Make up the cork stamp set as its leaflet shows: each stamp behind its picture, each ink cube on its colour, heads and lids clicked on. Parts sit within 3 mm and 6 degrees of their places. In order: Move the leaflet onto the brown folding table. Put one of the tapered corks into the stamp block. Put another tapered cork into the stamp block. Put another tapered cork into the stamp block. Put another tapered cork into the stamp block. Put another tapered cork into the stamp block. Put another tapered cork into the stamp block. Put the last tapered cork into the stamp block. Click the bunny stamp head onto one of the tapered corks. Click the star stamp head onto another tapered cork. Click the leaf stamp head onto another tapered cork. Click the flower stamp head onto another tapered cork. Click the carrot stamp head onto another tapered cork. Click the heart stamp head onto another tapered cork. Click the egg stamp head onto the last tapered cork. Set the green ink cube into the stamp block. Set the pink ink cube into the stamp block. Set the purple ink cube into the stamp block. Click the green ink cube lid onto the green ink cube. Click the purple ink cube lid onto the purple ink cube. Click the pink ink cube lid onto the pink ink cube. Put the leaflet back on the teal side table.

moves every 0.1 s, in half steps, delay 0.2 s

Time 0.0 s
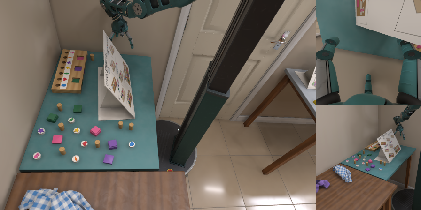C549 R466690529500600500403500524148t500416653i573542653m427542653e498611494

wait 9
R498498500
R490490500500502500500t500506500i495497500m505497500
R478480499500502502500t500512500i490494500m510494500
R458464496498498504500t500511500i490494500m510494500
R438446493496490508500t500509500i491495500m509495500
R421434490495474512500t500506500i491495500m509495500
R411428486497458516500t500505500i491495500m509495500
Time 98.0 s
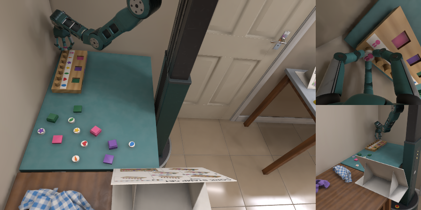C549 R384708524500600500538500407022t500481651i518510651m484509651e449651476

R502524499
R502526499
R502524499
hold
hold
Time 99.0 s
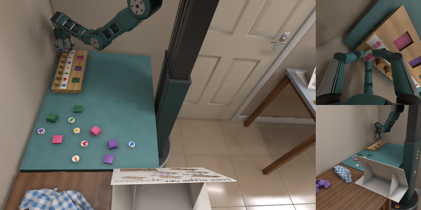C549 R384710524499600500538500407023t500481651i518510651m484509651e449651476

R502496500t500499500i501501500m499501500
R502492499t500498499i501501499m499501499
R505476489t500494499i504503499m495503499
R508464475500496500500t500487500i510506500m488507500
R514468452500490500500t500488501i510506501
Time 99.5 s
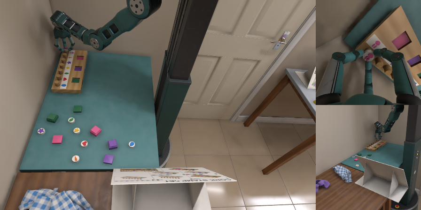C549 R385708523500600500538500407029t500477651i520512652m481511652e449651476

R525482426500486500500
R533496403500482500500
R537506390500480500500
R538510384500478498500
R538510384499478498500
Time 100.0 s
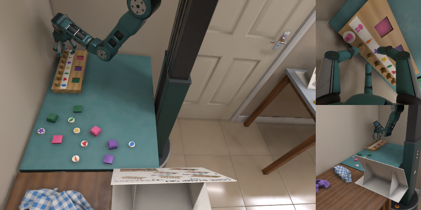C549 R391703505499600500549501413054t500465652i531518652m470518652e458659467

R538510384498478500500m499500500
R540510384498478500500
R540510384498478500500
R538510384498478500500
R538510384499478498500
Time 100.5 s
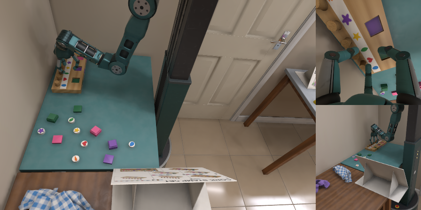C549 R402705473499600501566501425055t500464652i531518652m469518652e475668453

R538510386499478498500
R538510384498478500500
R538512384498478500500
R538514384498478500500
R536516383498478500500
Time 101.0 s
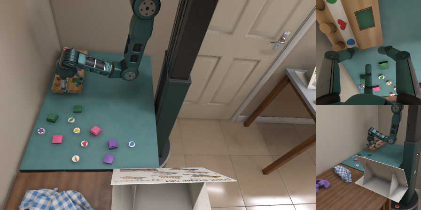C549 R413708441500600501580501440055t500464652i531518652m469518652e487670448

R538518384498478500500
R537518381498478500500
R539518382499478498500
R538516384499480498500
R533516397498482500500
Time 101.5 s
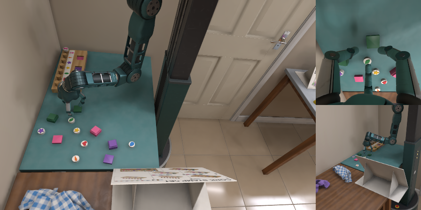C549 R424712410499600501591501458055t500464652i531518652m469518652e490670444

R527516412496484499500
R518516438496488499500
R511516464498492500500
R504510483
hold
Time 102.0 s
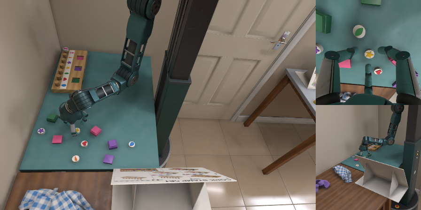C549 R432716388500600501596500471055t500464652i531518652m469518652e487669435

hold
R500500500
R500502500t500502500i498499500m502499500
R501512502t500508500i493496500m507496500
R501522504t500511500i490494500m510494500
R501522504t500511500i490494500m510494500
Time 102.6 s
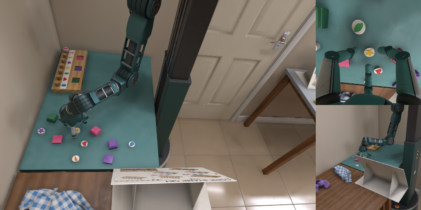C549 R433718385500600500596500473053t500466652i530517652m470518652e487669434

R500516500t500511500i490494500m510494500
R500510500t500503499i495497498m504497498
Rt500511495i484491492m515491493
R500504500t500520489i474485483m525485484
R498498501t500526485i469482477m531482478
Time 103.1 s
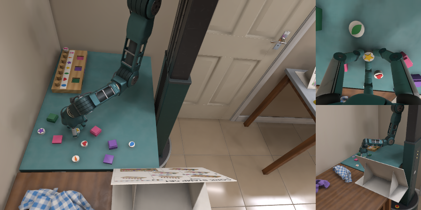C549 R433722386500600500596500473027t500479652i519511652m481511652e487669435

R495482511500502500500t500525486i470482478
R489466528500506500500
R478462554500510500500t500524487
R468468578500514500500
R458476599500518500500
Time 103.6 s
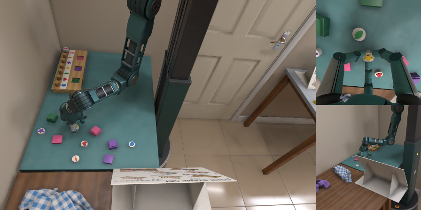C549 R431717390500600500595500470023t500481651i517510651m483510651e487669436

R451478611500522500500
R450480615502522500500
R450480615502522500500
R452480616502522500500
R451478618502522500500
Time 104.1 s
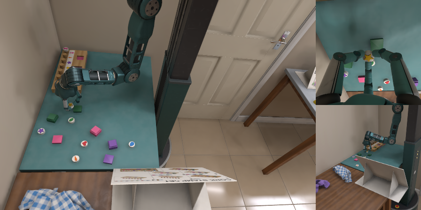C549 R420711416500600499589500454023t500481651i517510651m483510651e488670444

R449480617502522500500
R448482615502522500500
R449486617502522500500
R449490617502522500500
R449494617502522500500
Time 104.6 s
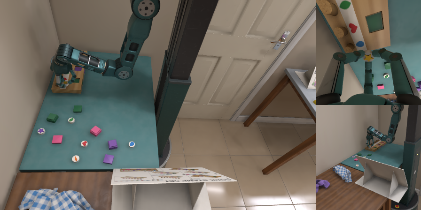C549 R405706450500600499576499435023t500481651i517510651m483510651e481669447

R450496613502522500500
R455498604502520500500
R461502589504516501500
R470502560503512503500
R482502537501508502500
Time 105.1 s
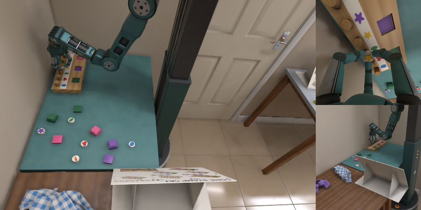C549 R393705478501600499563499422023t500481651i517510651m483510651e466665455

R492500516
hold
hold
hold
hold
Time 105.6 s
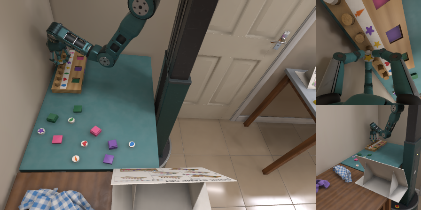C549 R388705488500600500558500419023t500481651i517510651m483510651e461662459

R500502500500494498500
R502504500501488496500
R502508500503486497500
R502516500502488499500
R502518500500494498500
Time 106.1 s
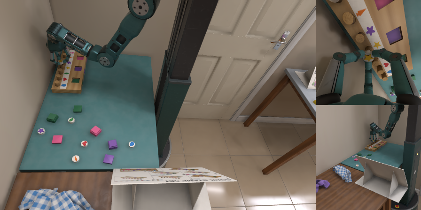C549 R388706488501600501563500422023t500481651i517510651m483510651e461662459

R502518500
R500516500
R500518500
R502522499
R502524499i471482480
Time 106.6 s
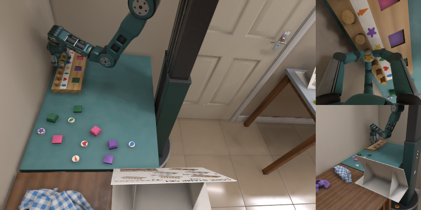C549 R388709488502600502566500425022t500481651i517510651m483510651e462663459

R502522499
R502518500
hold
hold
R502510500t500513494i484490492m516490492
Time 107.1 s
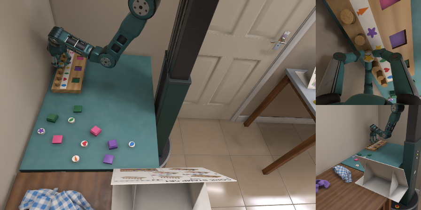C549 R388711488502600502566500425022t500481651i517510651m483510650e462663459

R502506500t500499500i499500500m501500500
R500502500i501500500m499500500
R500496500t500499500m499500500
R500494500t500499500i501501500m499500500
R502490499500498500500t500498500i501501500m499501500
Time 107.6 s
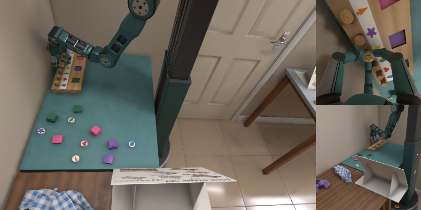C549 R389710488502600501566500425027t500479651i519511652m481511651e462663459

R505474489499496504500t500490500i509505500m492505500
R511462474497494505500t500486501i511507501m488507501
R519470449497486503500t500489501m490506501
R528484424500478500500
R535496402500474498500
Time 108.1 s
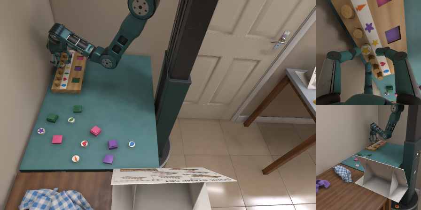C549 R390705485500600500568500427043t500470652i526515652m474515652e464664458

R541506389498470500500
R544510385498468500500
R544510385498468500500
R544514385498468500500
R542520385498468500500
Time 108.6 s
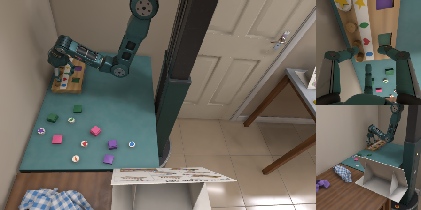C549 R401704456500600501586501449055t500464652i531518653m469518652e477668450

R542524383498470500500
R542524383499470498500
R542524385499468498500
R541526387498468500500
R537526396498472500500
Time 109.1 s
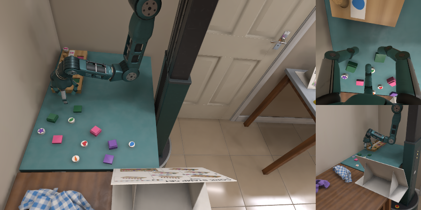C549 R413709424500600501597500476055t500464652i531518653m469518652e488670446

R533524411498476500500
R522524438498482500500
R512524462498490500500
R504514483498496500500
hold
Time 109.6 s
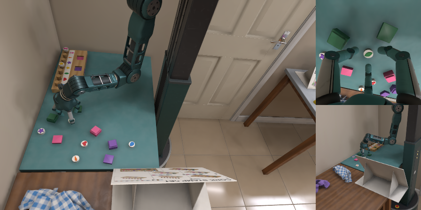C549 R423716401500600501600500499055t500464652i531518653m469518652e489670443

hold
hold
R500512502t500505500i495497500m504497500
R501524504t500511500i490494500m509495500
R499524504t500511500i489494500m510494500
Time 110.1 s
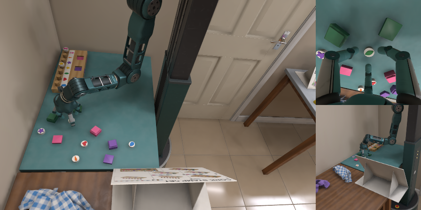C549 R423717400500600500600500500055t500464652i530518653m469518652e489670443

R500516502t500512500i489494500m510494500
R500508500t500505500i495497500m509495500
R500506500t500505500i495497500m504498500
Rt500504498i493496497m505497497
R500502502t500515493i480488489m518490490
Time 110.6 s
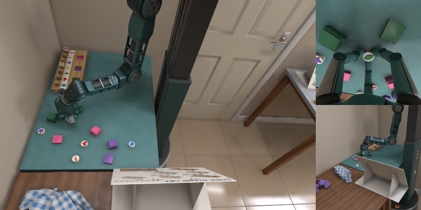C549 R423722400500600500600500500027t500478653i519511653m481511653e490670443

R495488511500504500500t500524487i470482479m529483480
R487472526500508500500t500525485i468481476m531482478
R476464552500516500500m531482478
R468464576500524500500t500525486
R458466599500532500500t500524486
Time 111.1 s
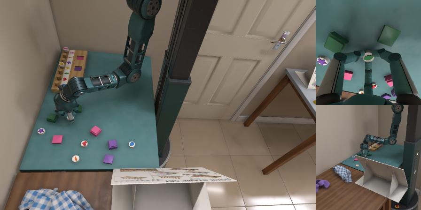C549 R421718404500600500600500495023t500481651i516509652m482510651e490670444

R453468612500536500500
R450468613502536500500
R450468613502536500500
R450472615502536500500
R450476615502536500500
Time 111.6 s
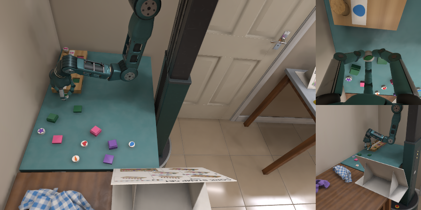C549 R410710429500600499595500468023t500481651i516510652m482510651e486670446

R449484617502536500500
R450494613502536500500
R455500602502534500500
R461500587502528500500
R471502563502520500500
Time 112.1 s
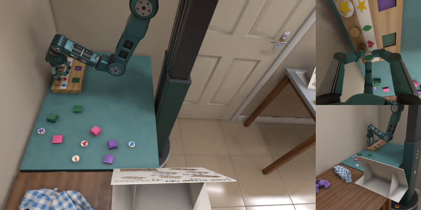C549 R396705461500600499578499438023t500481651i516510652m482510651e473667450

R484502537502512500500
R494500517
hold
hold
hold
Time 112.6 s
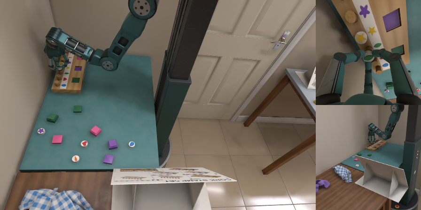C549 R390705476500600499567499426023t500481651i516510652m482510651e464664455

R500510500500494500500
R502518500500488500500
R504520501500490500500
R502518499
R502518499
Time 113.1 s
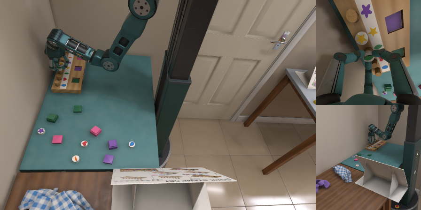C549 R390707476500600500570500429023t500481651i516510652m482510651e465665455

R502520499
R500524500
R500524500
R502522499
hold
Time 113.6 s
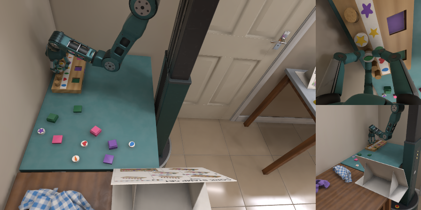C549 R390710476499600500572500430022t500481651i516509652m482510651e466665455

hold
R500512498t500512494i482490490m517490491
R500506498t500499500i499500500m501500500
R500502500i501500500m499500500
R500498500t500499500i501500500m499501500
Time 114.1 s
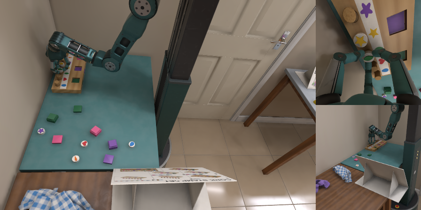C549 R390710476499600500571501430023t500481651i516509652m482510651e467665455

R500494500t500499500i501501500m499501500
R500490498t500498500i501501500m498501500
R503474486t500490500i509505500m492504500
R507462471t500486501i512507500m489506500
R516470446t500489501
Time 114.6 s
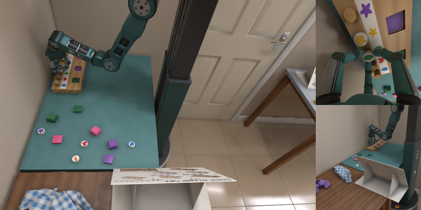C549 R390708476500600500571500430030t500477651i519511652m479512652e467665455

R523486419
R526500397500502500500t500498500
R526508383
R522512375500502498500
R515514376500502498500
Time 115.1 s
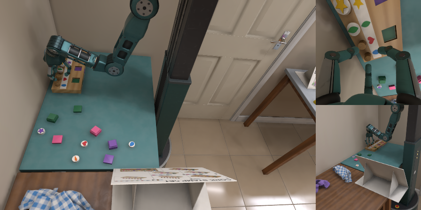C549 R396704455499600500571501429055t500464652i531518652m469518652e470666449

R508516374498502500500
R504518373498502500500
R499520376
R493520374498502500500
R487520375
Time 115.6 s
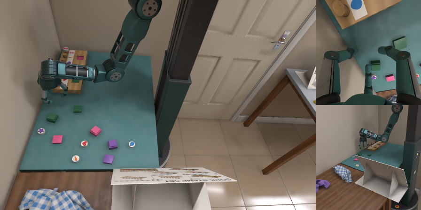C549 R399708420500600501570501428056t500464652i531518652m469518652e470665438

R482522378498502500500
R480522392
R480522408
R486522434
R489520462
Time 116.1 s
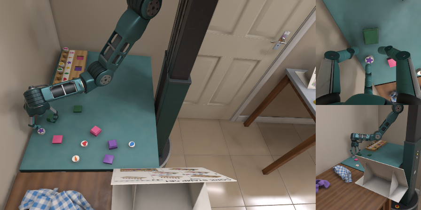C549 R395714388500600500568500427056t500464652i531518652m469518652e459655419

R496512484
R499504496
hold
hold
R499512504t500502500i498499500m501499500
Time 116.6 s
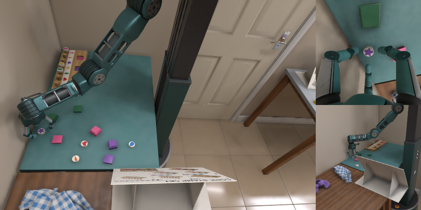C549 R393718380500600500568500427056t500464652i531518652m469518652e454647411

R500522506t500508500i493496500m506496500
R501522504t500511500i490494500m509495500
R500518502t500511500i490494500m509495500
Rt500511500i490494500m509495500
R500504500t500504500i496497500m509495500
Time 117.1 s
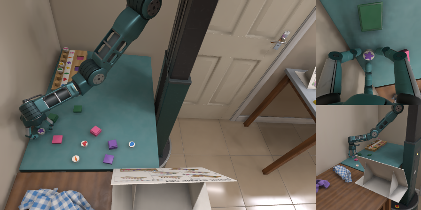C549 R393722381500600500568500427040t500473652i524514653m475515652e453647411

Rt500505500i496497500m504498500
R500500502t500505498i493496497m505497497
R501482513500502500500t500516493i480489489m517490490
R505462528500504500500t500524486i470483479m529483480
R511454554500504500500t500526485i468482477m531482478
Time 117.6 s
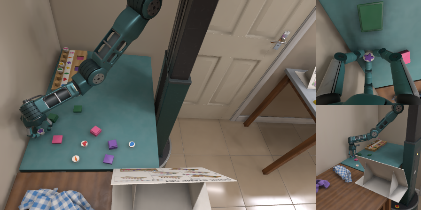C549 R393721382500600500568500427026t500480652i518510653m480511652e453647411

R515458578500506500500i469482477
R517468601500508500500
R515478617502510499500
R512482623502510499500
R510482622500510498500
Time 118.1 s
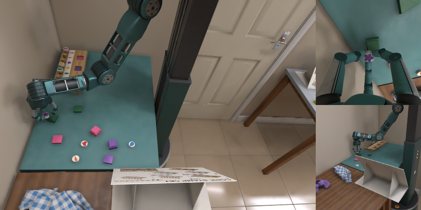C549 R396711401499600499564500423023t500482651i517510652m482511651e461658424

R508482622500510500500
R504482623502510500500
R500484622502510499500
R496486621502510499500
R490488621502510500500
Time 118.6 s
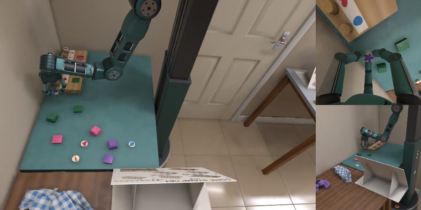C549 R398706435500600499556500417023t500482651i517510652m482511651e468665440

R488490621502510500500
R486492620500508500500
R482494619500508500500
R478496618502510500500
R477498616502510500500
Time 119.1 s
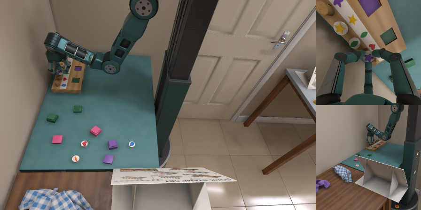C549 R394703469500600499549499413023t500482651i517510652m482511651e467665450

R476502603502508500500
R478506585502508500500
R485510560
R489510536
R494506515502502500500
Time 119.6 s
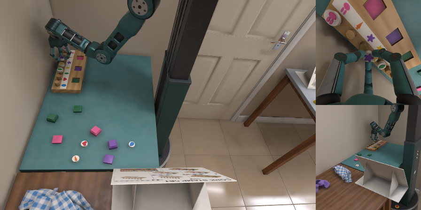C549 R389704495501600499542499409023t500482651i517510652m482511651e458660461

hold
hold
hold
hold
R501502502500492500500
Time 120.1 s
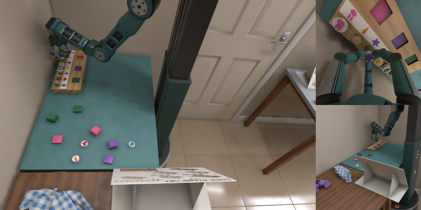C549 R387705500500600500540500409023t500482651i517510652m482511651e456659464

R501504502500482500500
R501508502500480500500
R501514502500482500500
R502518500500488500500
R502518500
